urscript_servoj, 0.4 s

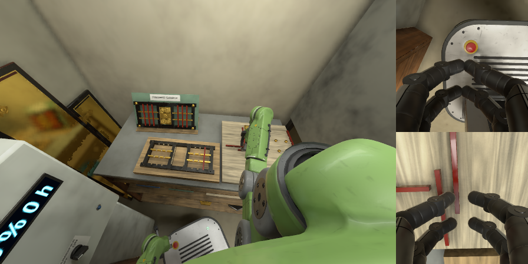R joints 39 -22 83 47 128 137 -62, 393 -452 841, 0 1 -100, -87 49 0, 14, tips 18 -15 147, 18 15 147, -18 15 146, -18 -15 147. L joints -27 -32 0 90 18 -67 136, 158 157 492, 0 0 -100, 0 -100 0, 0, tips 18 9 146, 18 -4 146, -18 -6 146, -18 7 146. Torso joints 656. Base. Head -22 50. Camera 102 -29 1498, 59 -24 -77, -38 -92 0
servoj([0.6879, -0.3864, 1.4425, 0.8211, 2.2405, 2.3972, -1.0842]) # right
rq_move(226) # right
set_thumb([0.018, -0.015, 0.147]) # right
set_index([0.018, 0.015, 0.147]) # right
set_middle([-0.018, 0.015, 0.146]) # right
set_ring([-0.018, -0.015, 0.147]) # right
servoj([-0.4777, -0.5625, -0.0031, 1.5659, 0.3214, -1.1743, 2.3693]) # left
rq_move(255) # left
set_thumb([0.018, 0.009, 0.146]) # left
set_index([0.018, -0.004, 0.146]) # left
set_middle([-0.018, -0.006, 0.146]) # left
set_ring([-0.018, 0.007, 0.146]) # left
set_torso([0.656])
set_base([0.000, 0.000, 0.0000])
set_head([-0.3913, 0.8786])

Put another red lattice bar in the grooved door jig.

servoj([0.8346, -0.2690, 1.4009, 0.7288, 2.2581, 2.3653, -1.2099]) # right
set_index([0.018, 0.015, 0.146]) # right
servoj([-0.4766, -0.5626, -0.0032, 1.5657, 0.3214, -1.1741, 2.3681]) # left
set_thumb([0.018, 0.006, 0.145]) # left
set_index([0.018, -0.001, 0.145]) # left
set_middle([-0.018, -0.003, 0.144]) # left
set_ring([-0.018, 0.003, 0.144]) # left
